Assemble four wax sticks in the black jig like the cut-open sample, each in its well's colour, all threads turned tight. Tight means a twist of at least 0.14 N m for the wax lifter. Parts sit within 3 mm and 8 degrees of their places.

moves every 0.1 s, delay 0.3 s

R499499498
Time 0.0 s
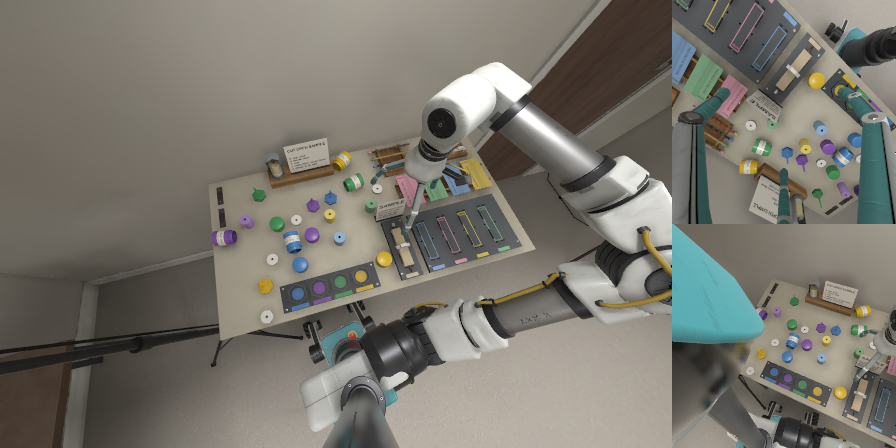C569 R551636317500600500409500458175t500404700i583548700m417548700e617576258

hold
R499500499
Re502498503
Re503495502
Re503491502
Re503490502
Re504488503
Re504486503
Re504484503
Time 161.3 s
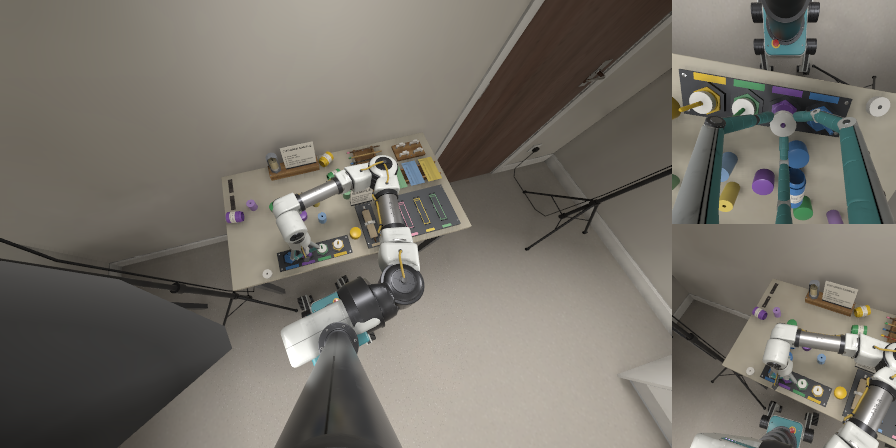C569 R471734305500600500400500509033t500477699i519511699m479512699e544663355

R499506499i488490496
R499506499
R500506499
R500506499
R500507499
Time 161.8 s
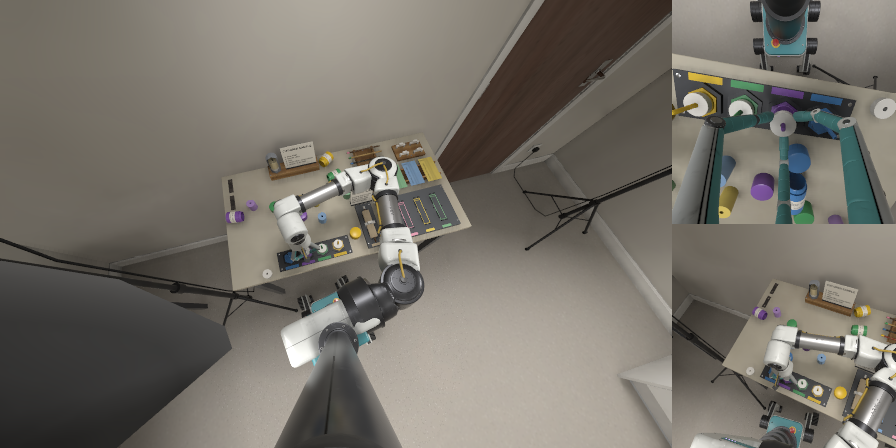C569 R471737305500600500400500509033t500477699i519511699m479512699e544664354

R499507498
hold
hold
hold
R500500499500524500500
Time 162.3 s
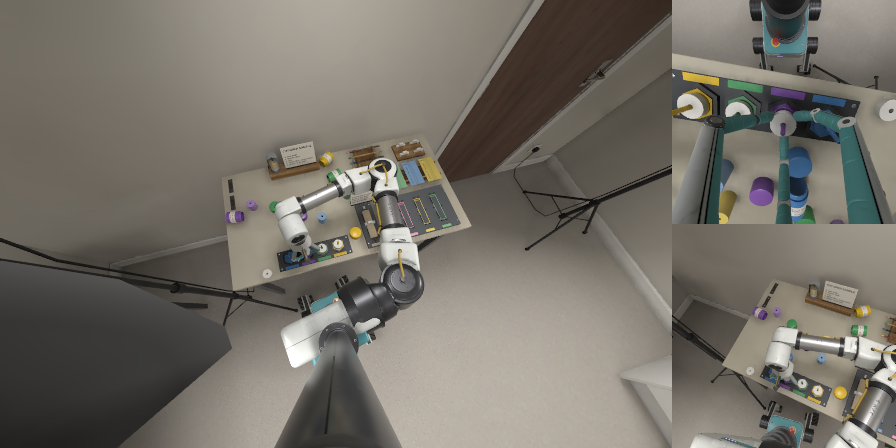C569 R471740305500600500400500509033t500477699i520511699m480512699e544666354

R499501499500549500500
R499501499500569500500
R499501499500576500500i486492496m512489496
R499501499500579500500
R499501499500580500500
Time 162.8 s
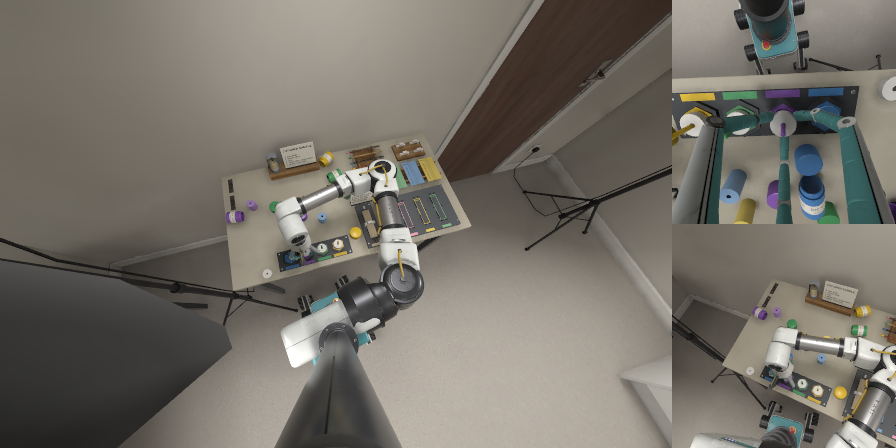C569 R471740305500600500408500538033t500477699i520510699m480512699e544667354

R500501499500580500500
R500501499500580500500
R500501499500580500500
R500501499501580500500
R500501499501580500500
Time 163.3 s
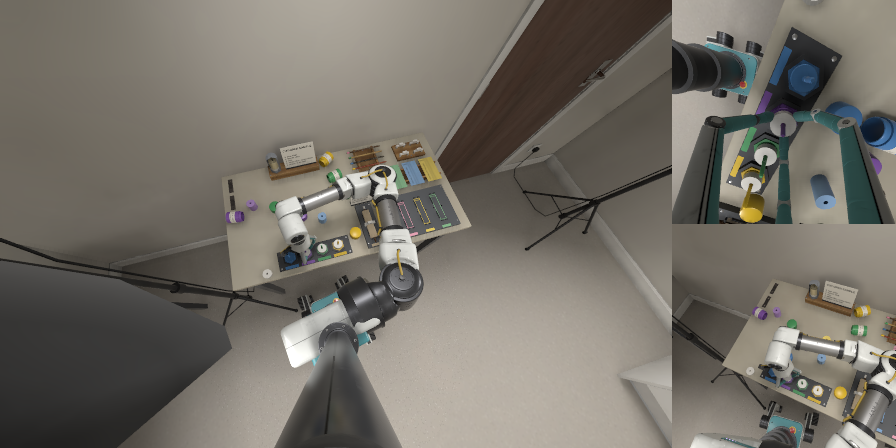C569 R470740306500600500492500600033t500477699i519511699m480512699e545673353

R500501499501580500500
R500501499500581500500e503510496
R500501499500581500500e504502499
R500501499500581500500
R500501499500580500500e504499500
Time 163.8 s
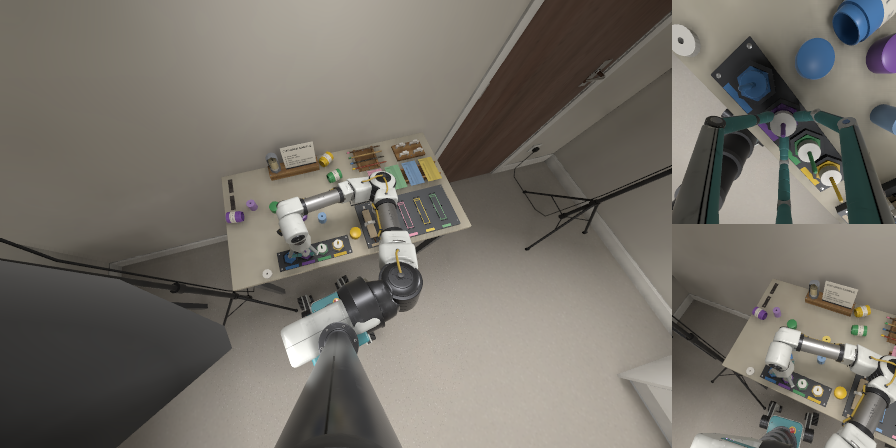C569 R471740306500600500591500541033t500477699i520511699m480512699e546681351

R500501498500580500500e503499500
R500501498500580500500
R499501498500580500500e502500500
R499501498500580499500e502500500
R499501499500579499500
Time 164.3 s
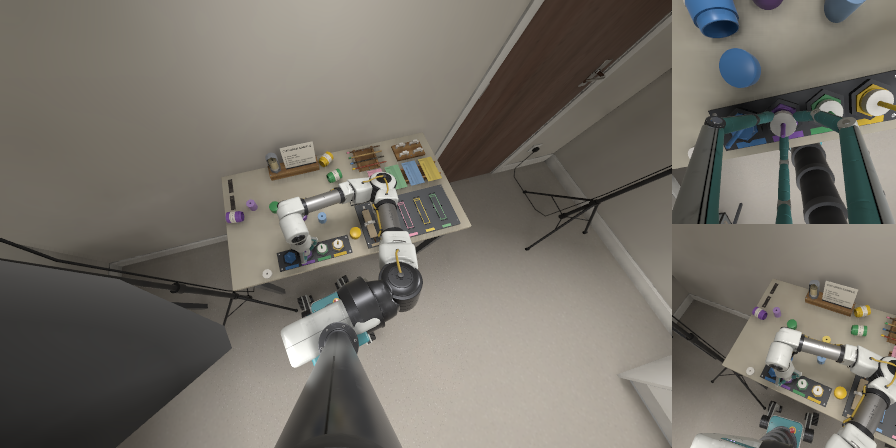C569 R471741306500600500583500445033t500477699i519511699m480512699e546680351

R499501499500574499500e502497501
R500501499501553500500
R500500499501530500500e502492503
hold
hold
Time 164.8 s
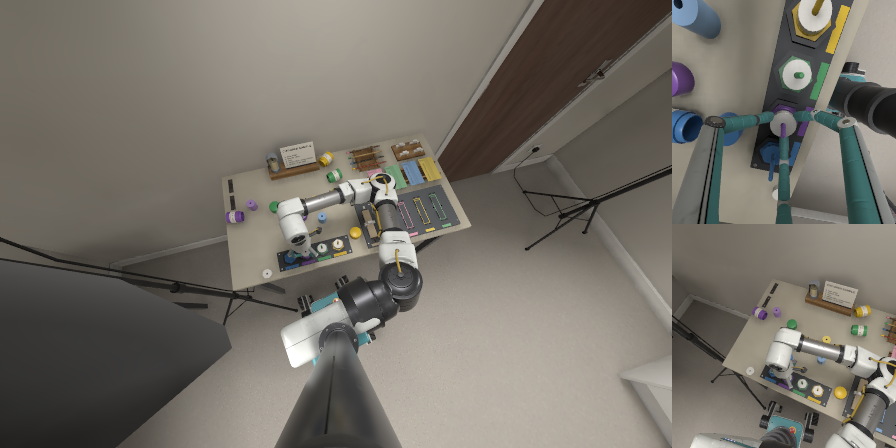C569 R471741306500600500485500401033t500477699i520511699m480512699e546680351

hold
hold
hold
Rt500506499i494495498m506494498
Rt500501500i500500501m500500501
Rt500499500i501501500m499500500
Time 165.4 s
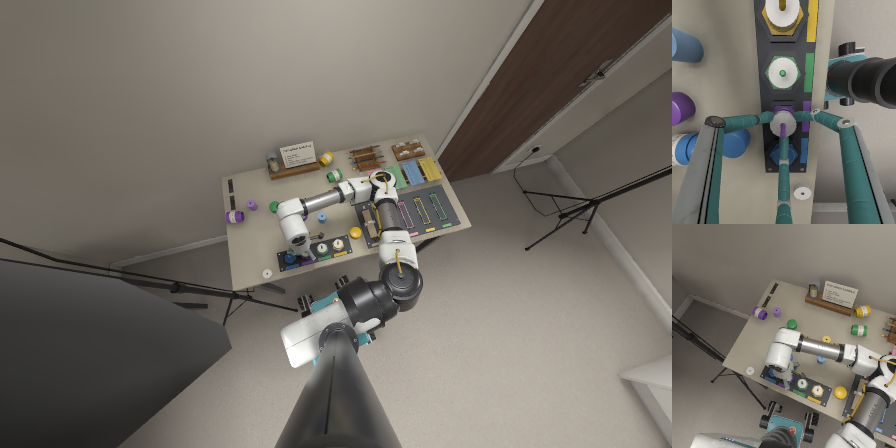C569 R471741305500600500474500403035t500476699i520512700m478513700e546679351

Rt500498500i501501500m499501500
Ri502501499m498501499
R499500499t500497500i502501500m498501500
Ri503501500m497501500
Rt500498500i503502500m499500500
Rt500498500m499500500
hold
R499499499500487500500i501500500
R499499499500465500500
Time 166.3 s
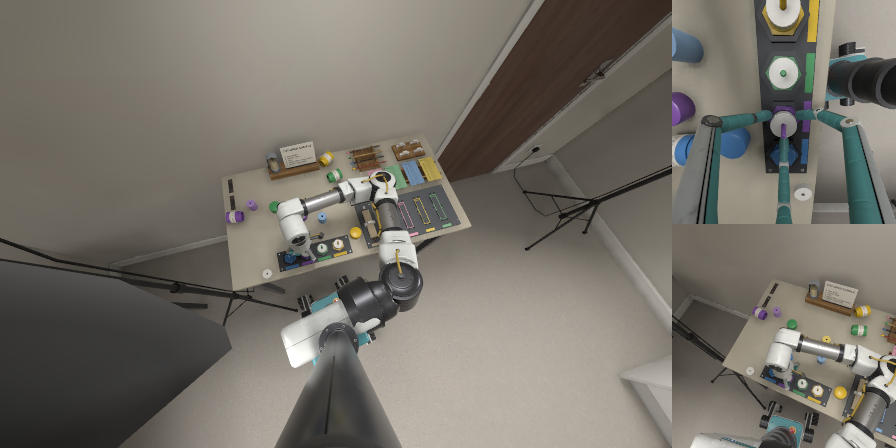C569 R471741305500600500474500403043t500472699i524514699m475514699e546679351

R499499499500444500500m499501500
R499499499500432500500
R499499499500427500500
R499499499500425500500
R499499498500425500500e502483504
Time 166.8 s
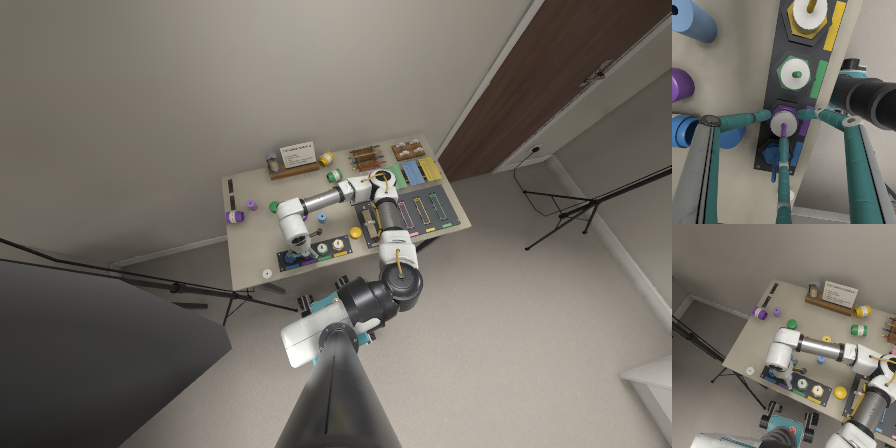C569 R471741305500600500504500400045t500471699i525514699m475514699e546677351

R500499499500425500500
R500499499500425500500
R500499499500425500500
R499499498500424500500
R499499499500424500500
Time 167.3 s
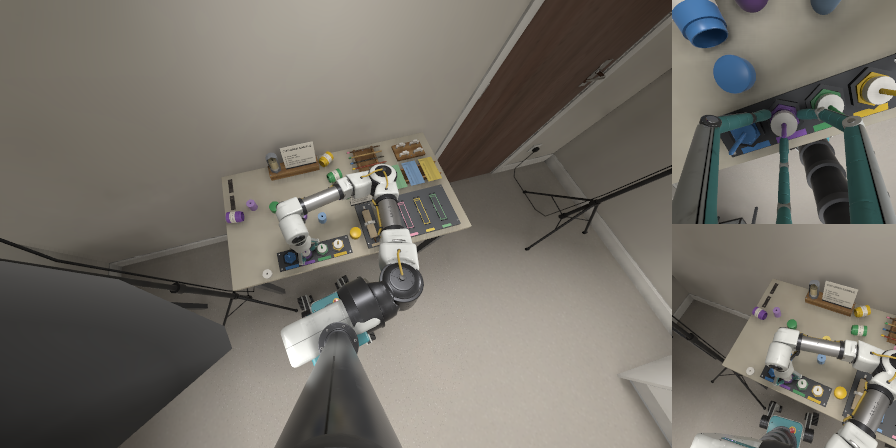C569 R471741306500600500593500462046t500471699i525514699m474515699e545670353

R499499498500424500500
R500499499500425500500e501486502
R500499499500425500500
R500499499500425500500
R499499498500425500500
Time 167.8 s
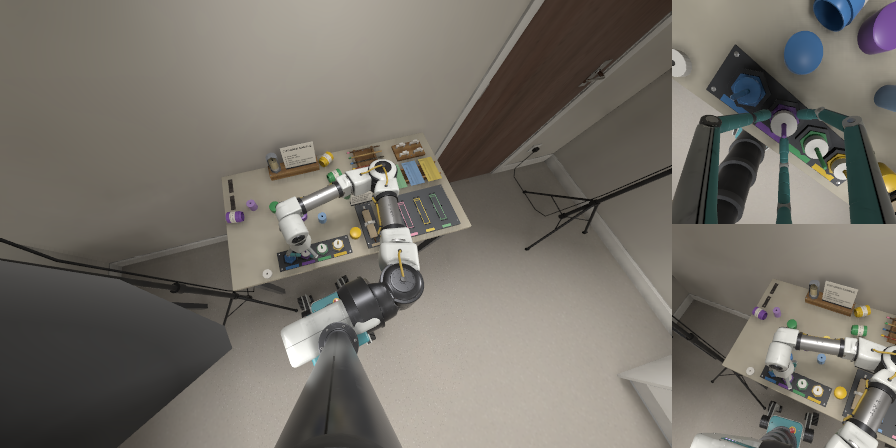C569 R471741306500600500584500553046t500471699i525514699m474515699e545666354

R499499498500424500500
R499499499500424500500
R500499499500424500500
R500500499500425500500e501488501
R500500499500425500500
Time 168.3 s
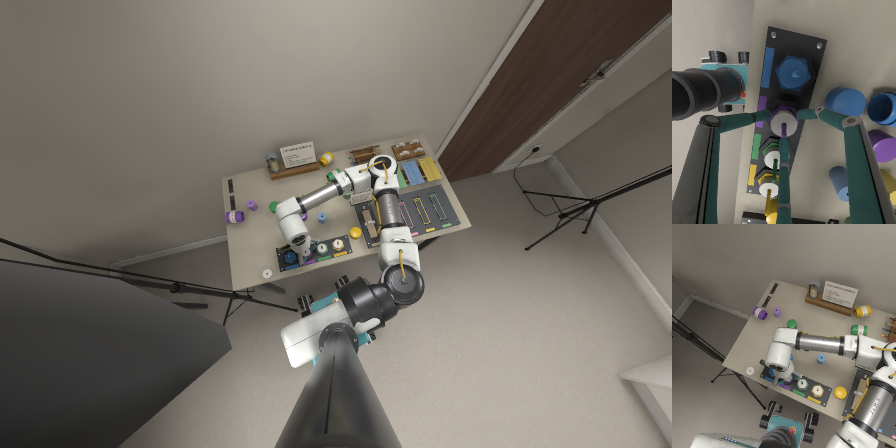C569 R471741305500600500485500599046t500471699i525514699m474515699e544661355

R499499499500437500500
R500499499500460499500
hold
R499499498500493500500
R499499498
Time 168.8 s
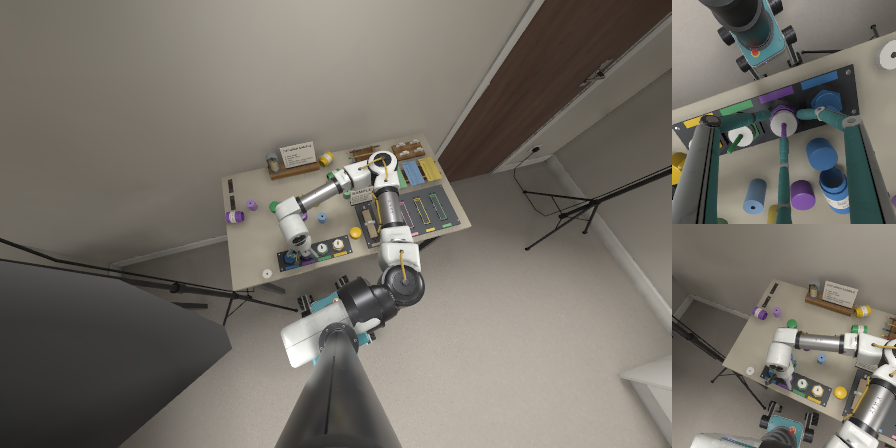C569 R471741305500600500409500541046t500471699i525514699m474515699e543656355

hold
hold
Rt500503500i498499500m502499500
Rt500505500i496498500m504498500
Rt500505500i496498500
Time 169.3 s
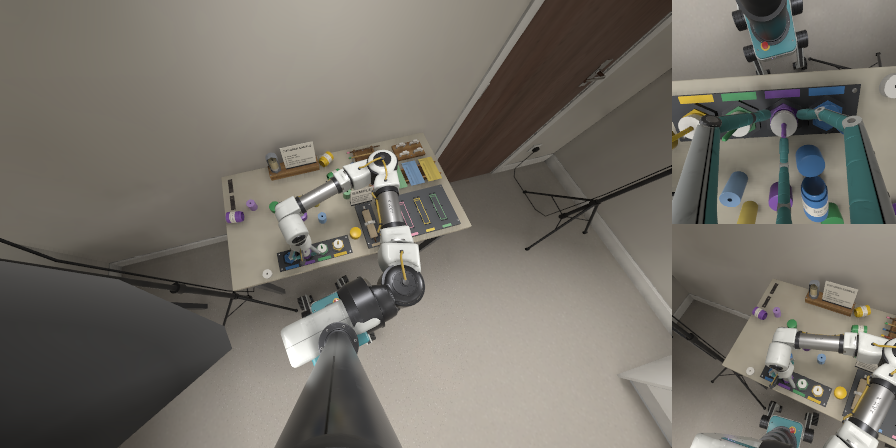C569 R471741305500600500405500531046t500471699i525514699m474515699e543656355

Rt500505500i496498500m504498500
Rt500505500i496498500m503498500
Rt500499500i499500500m499500500
Rt500504499i495497499m505497499
Rt500509497i489493496m511493497
R500499499500504500500t500513496i485491495m515491495
R500499499500525500500
R500499499500549500500
R499500499500567500500t500511497
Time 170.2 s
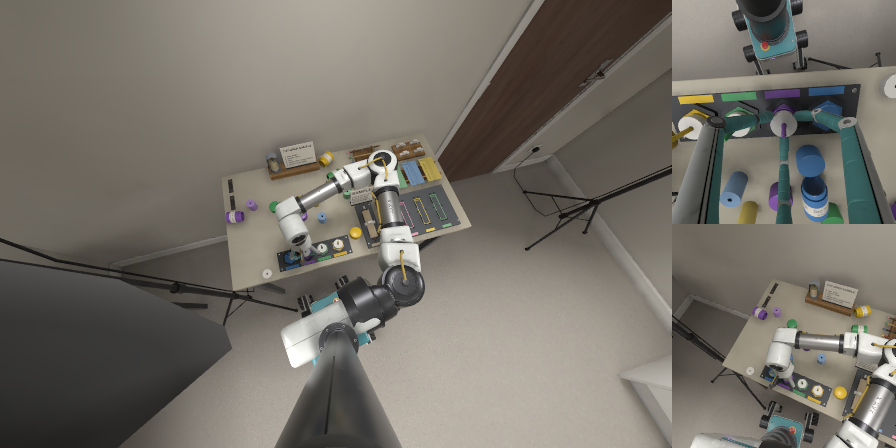C569 R471741305500600500405500532034t500477699i520512699m479512699e543656355

R499500499500575499500m512490496
R499500499500578499500
R500499499500579500500e504509498
R500499498501580500500
R500499498501580500500
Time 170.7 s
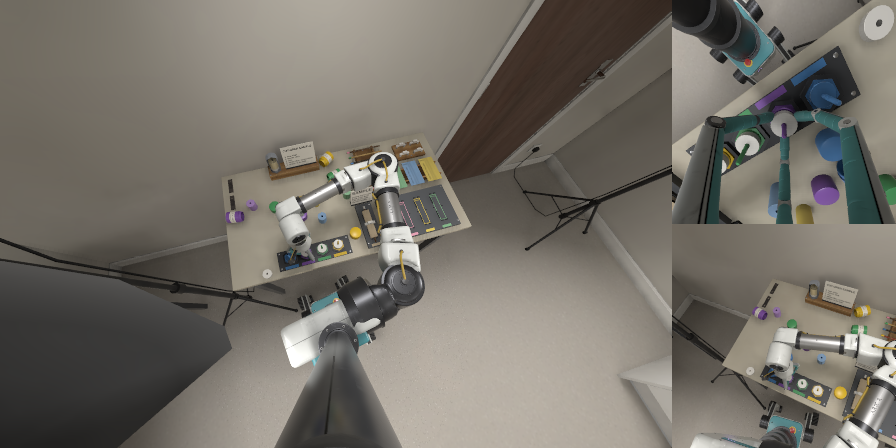C569 R471741306500600499451501587033t500478699i520512699m480513699e544660355

R500500498500580500500
R500500499500580500500
R500500499500580500500
R499500499500580500500e504511498
R499500498500580500500
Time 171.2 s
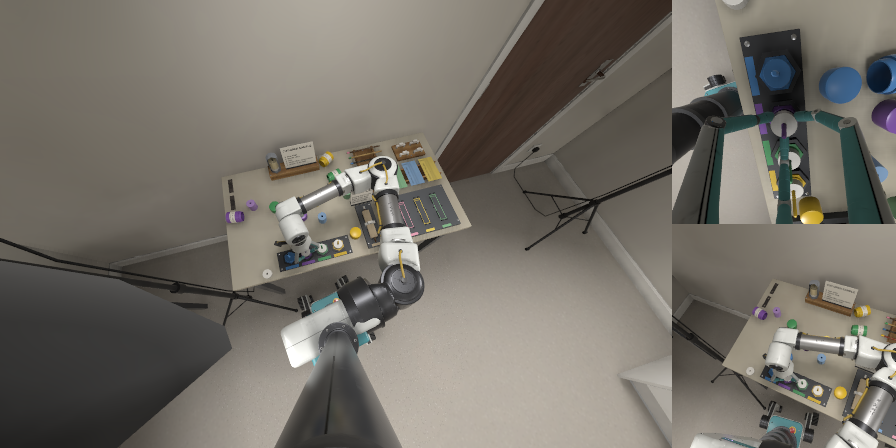C569 R471741305500600500547500588033t500478699i520512699m480513699e544664354

R499500498500580500500
R499500498500580499500
R500499499500580499500
R500499499500580499500
R500499499501580500500
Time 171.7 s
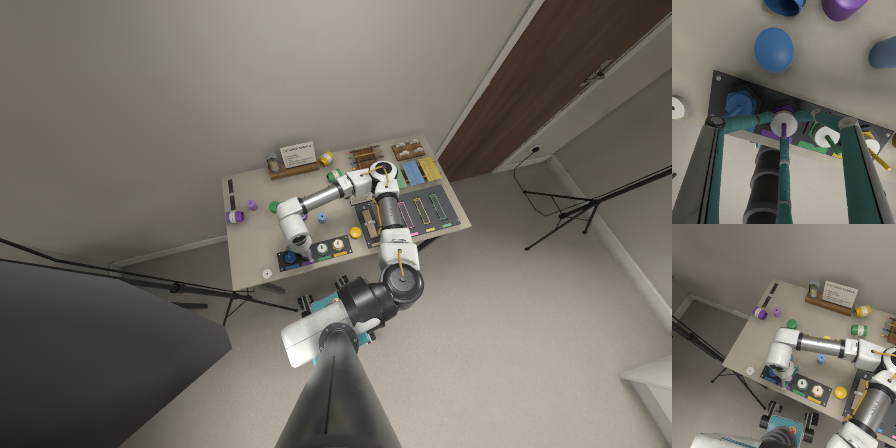C569 R471742305499600500599501485033t500478699i520512699m480513699e546670353

R499500498501580500500
R499500498501579500500e503514496
R499500498500576500500
R500499499500568500500
R500499499500548500500
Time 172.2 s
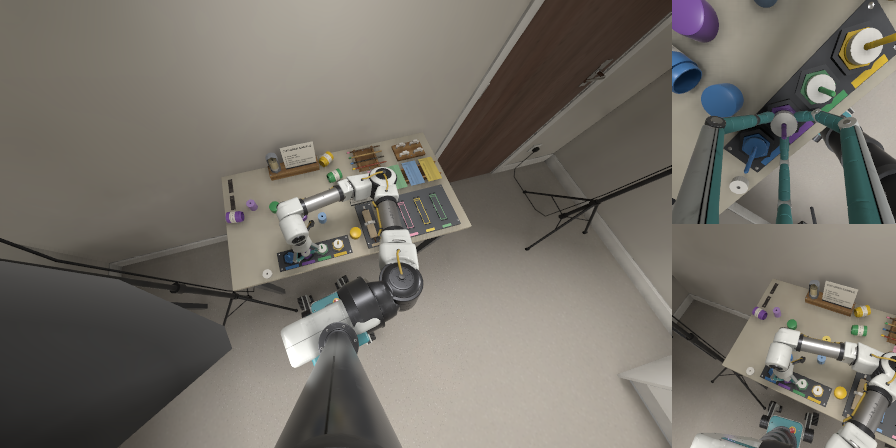C569 R471742305500600500529500404033t500477699i520512699m480513699e546677352

hold
R499499499500511500500
hold
hold
Ri486491495m512489495
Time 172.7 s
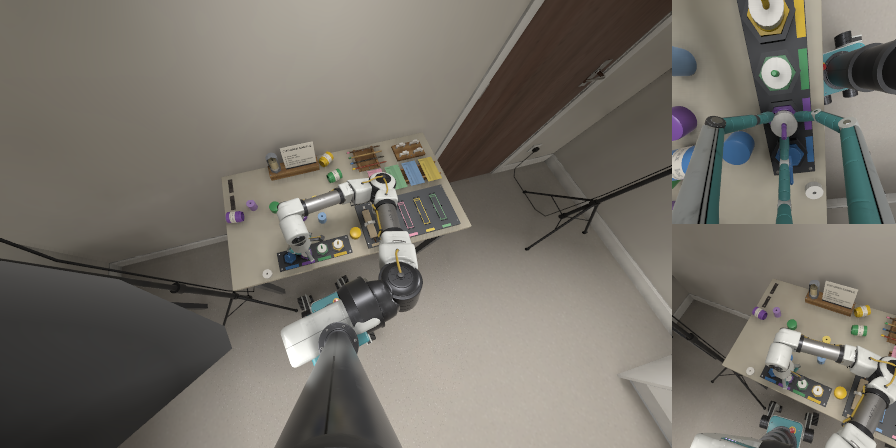C569 R471742306500600500458500409033t500478699i520512699m480513699e546681350

Rt500505499i493495498m506495498
Rt500501500i499500500m500500501
Rt500499500i501501500m499501500
Rt500499500i501501500m499501500
Rt500498500i502501500m498501500
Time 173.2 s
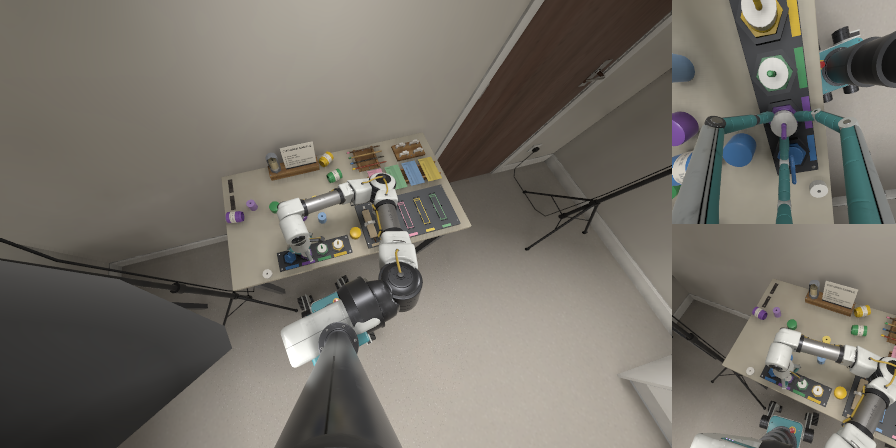C569 R471742306500600500456500410034t500477699i520512699m480513699e546681350

Rt500497500i502501500m498501500
Ri502501500m498501500
Rt500497500i502501500m498500500
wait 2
R500499498500487500500t500499500i501500500m499500500
R500499498500464500500
R500499499500443500500
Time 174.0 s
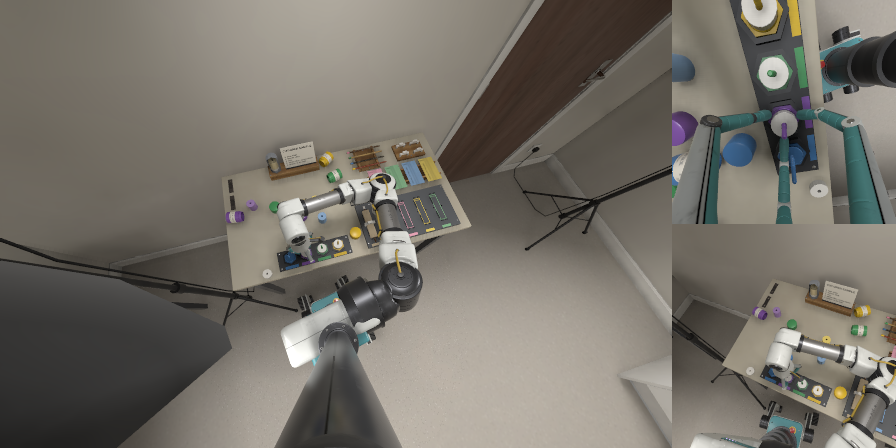C569 R471742306500600500456500410044t500471699i525515700m476514699e546681350

R500499499500430500500
R499499499501426500500
R499499499501424500500
R499499498500423500500e500481505
R499499498500423500500
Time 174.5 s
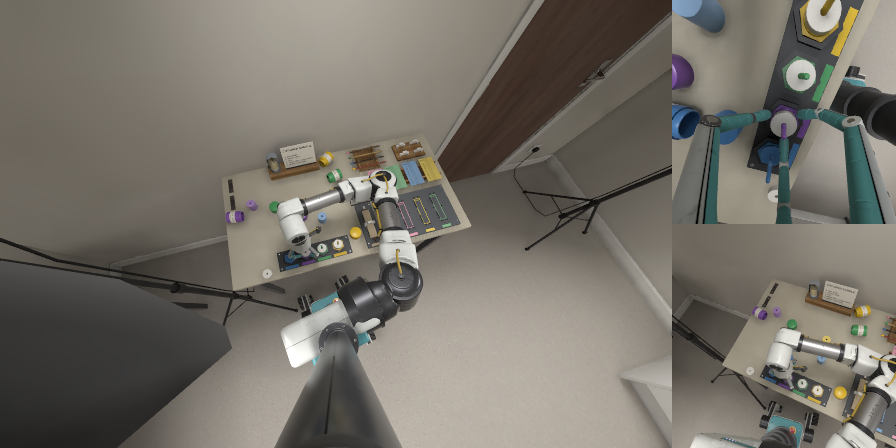C569 R471742306500600500527500404045t500471699i525514700m475514699e546677352

R500499499500423500500
R500499499500423500500
R500499499500423500500
R500499499500423500500
R499499499500423500500
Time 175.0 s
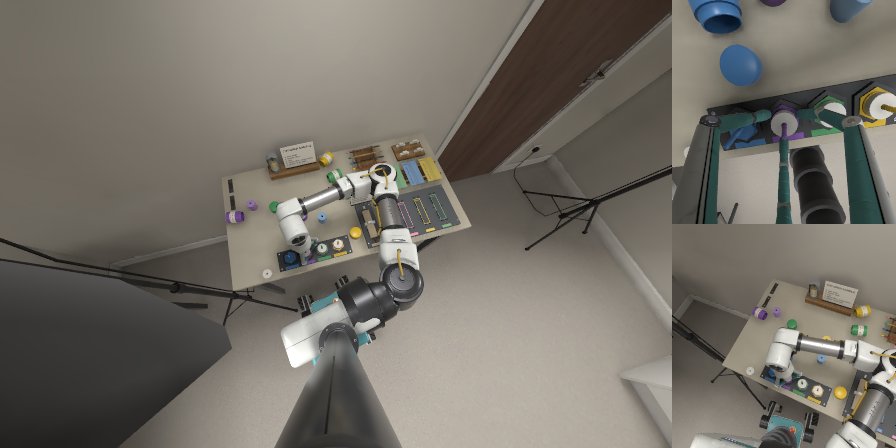C569 R471742306500600500595500467045t500471699i525514700m475514699e545671353

R499499499500423500500
R499499499500423500500e502485503
R500499499500422500500
R500499498500422500500
R500499498500423500500
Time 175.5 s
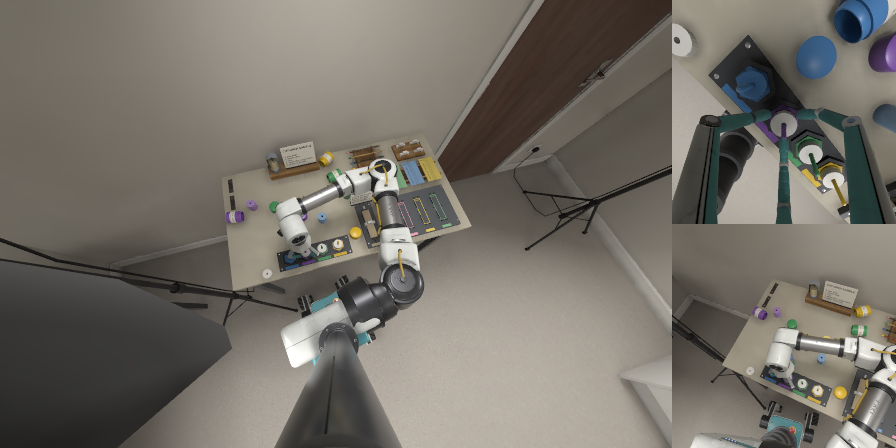C569 R471742306500600500573500568045t500471699i525514700m475514699e545666354

R499500498500423500500
R499499499500423500500
R500499499500423500500
R500499499500423500500e501487501
R500499499500436500500
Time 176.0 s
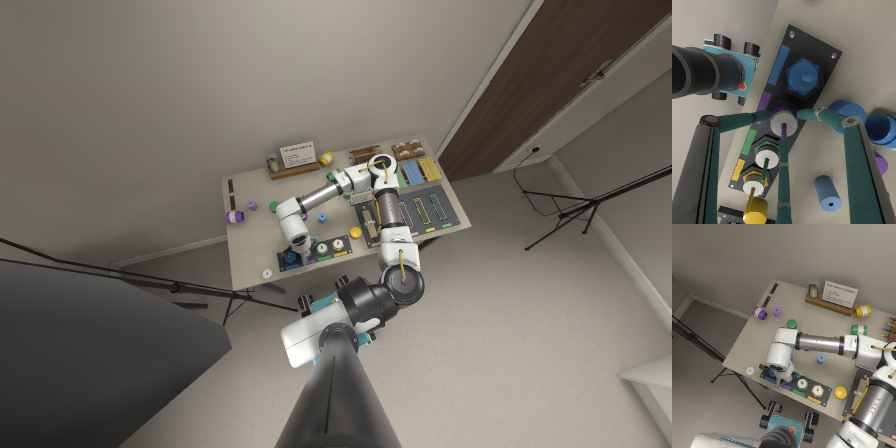C569 R471742305500600500464500593045t500471699i525514700m475514699e544660355

R499499499500459499500
R499499499500480500500
R499499499
hold
hold
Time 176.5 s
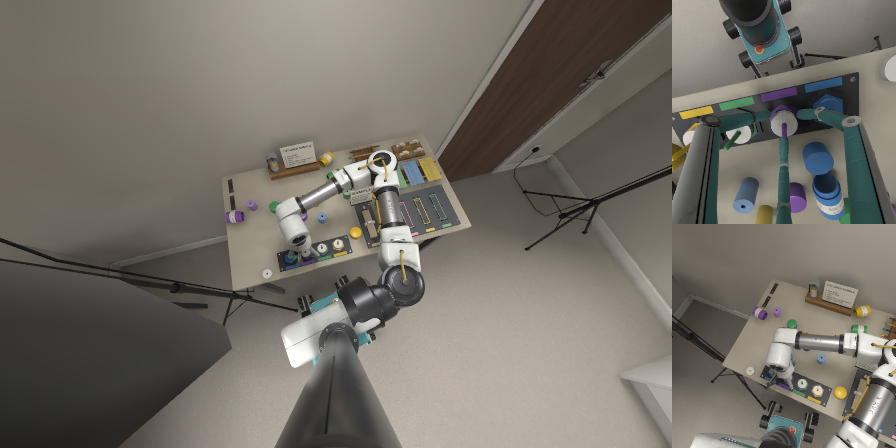C569 R471742306500600500409500541045t500471699i525514700m475514699e543656355

Rt500502500i497499500m502499500
Rt500505500i495498500m504498500
Ri495497500
Rt500505500i496497500m504498500
Rt500505500i500499500m504498500
Rt500501500i498499500m501499500
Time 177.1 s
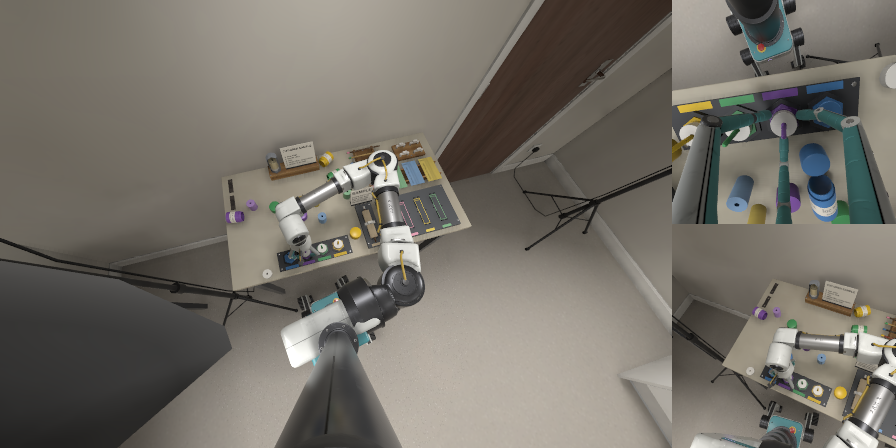C569 R471742305500600500408500540038t500474699i522513700m478513699e543656355

Rt500504499i492495498m506496498
Rt500508497i486492495m512492496
R500499499500504500500i488493496m510494496
R500499498500525499500i490494497m510494497
R500500498500548499500
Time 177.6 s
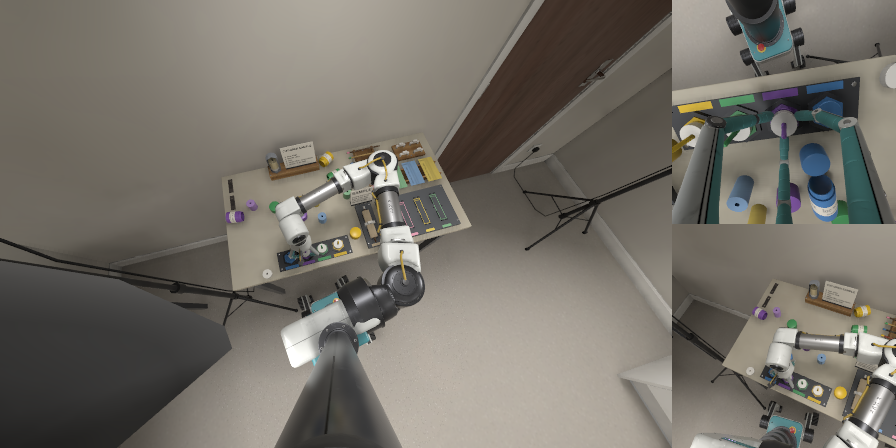C569 R471742306500600500408500540035t500476700i520512700m479512699e543656355

R500500498500567500500i489493497
R500500499500575500500i488493496m510492497
R500499499500578500500
R500499498500579500500
R499500498500580500500t500509498e503510498
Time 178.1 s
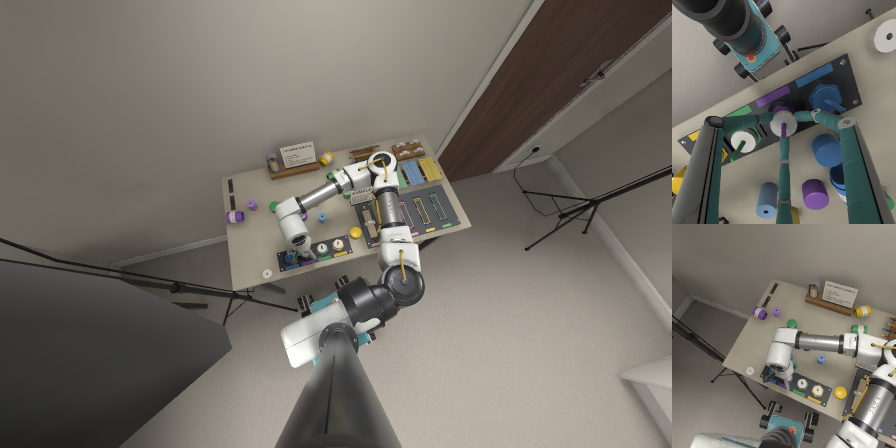C569 R471742305500600500440500580033t500477699i520512699m480513699e544660355

R499500498500580500500
R499499498500580500500i487492496m511491496
R499499498500580500500
R499499498500580499500t500510498i486491496m512491496
R499500498500580499500t500511497i485491495m513490495
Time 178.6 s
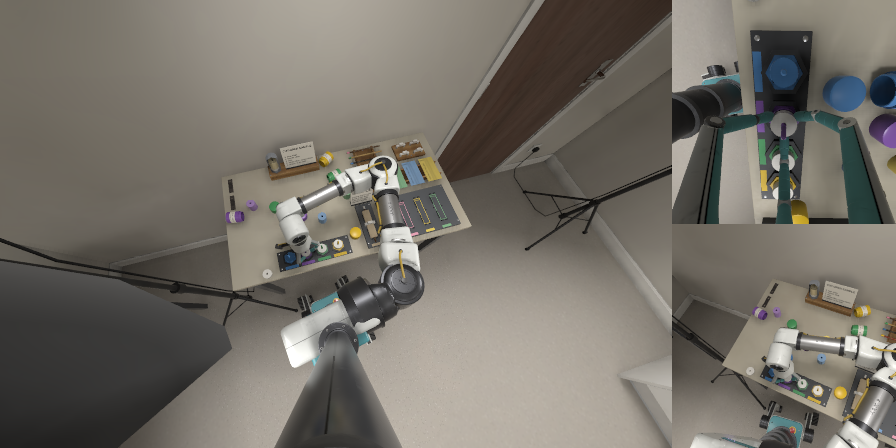C569 R471742306500600500545501589033t500477699i520512699m480512699e545664354

R499500499500580500500
R500500499501580500500e504513497
R500499499501580500500
R499500499500580500500
R499500499500580500500t500509498i488492496m511492497
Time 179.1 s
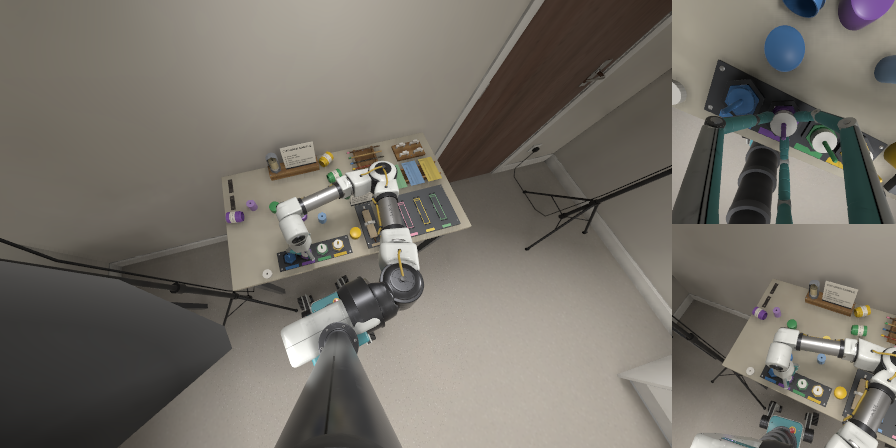C569 R471742305500600499600500510033t500477699i520512699m480512699e545669353

R499500499500580500500t500507498i490493496m508493497
R499499499500580499500m509492497e503515496
R499500499500579499500i490493497m509493497
R499499499501572500500i490494497
R500500499501561500500
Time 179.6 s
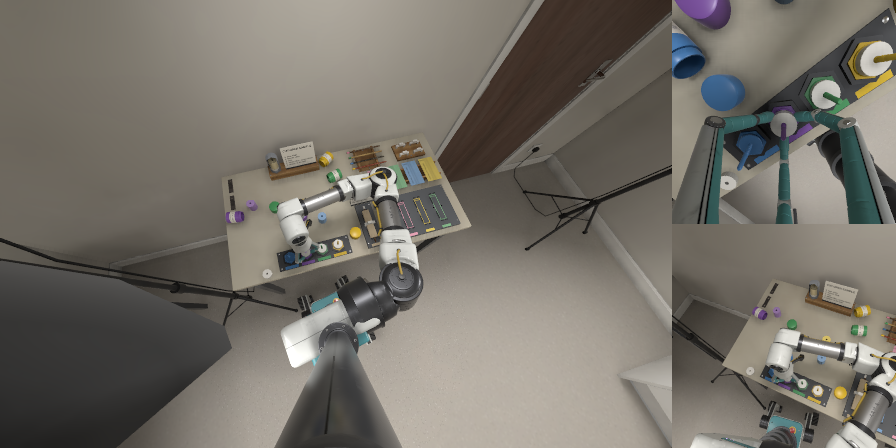C569 R471743305500600500542500409033t500477699i520512699m480512699e546677352

R500499499501541500500
R500499499500522500500
R500499499500509500500
hold
hold
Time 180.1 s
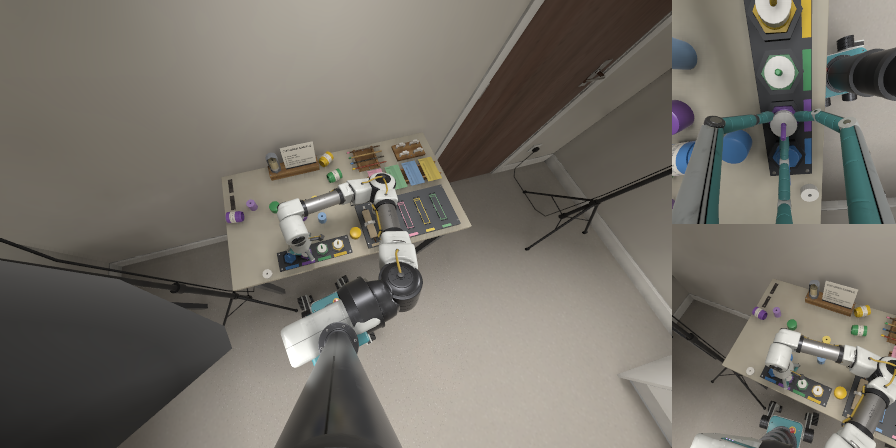C569 R471743305500600500459500409033t500477699i520512699m480512699e546682350

hold
Rt500504499i495497499m504496499
Rt500501500i500500501m500500501
Rt500499500i501500500m499500500
Rt500498500i501500500m499500500
Rt500497500i502501499m498501499
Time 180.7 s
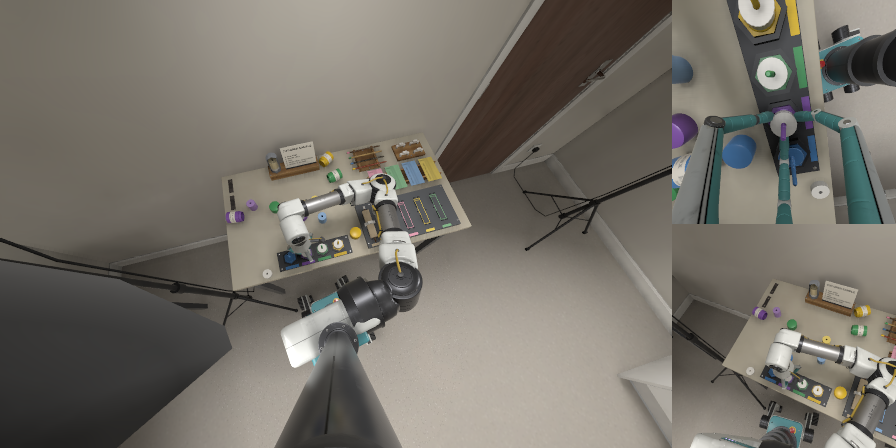C569 R471743306500600500455500411034t500477699i520512699m480512699e547682350

Rt500497500i502501500
Ri503501500m498501500
Rm498501500
R499499499500487500500t500499500i502501500
R499499499500464500500t500499500m498500500
R499499499500443500500t500499500
